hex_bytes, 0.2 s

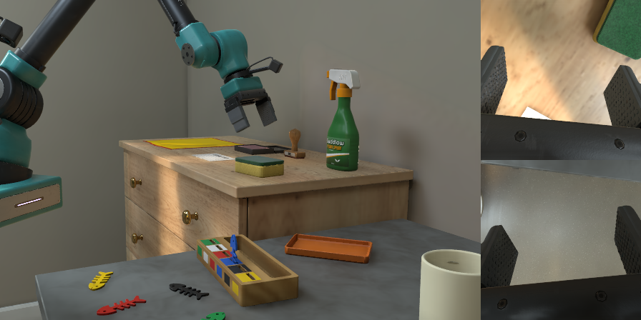R -320 53 574, 45 89 1, 65 -32 -69, 94. L 36 76 1137, 37 90 -21, -63 8 -77, 94. Camera 279, 0 14 99, 100 -1 0

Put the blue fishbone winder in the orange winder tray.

800800800800800800000800800800800800800000
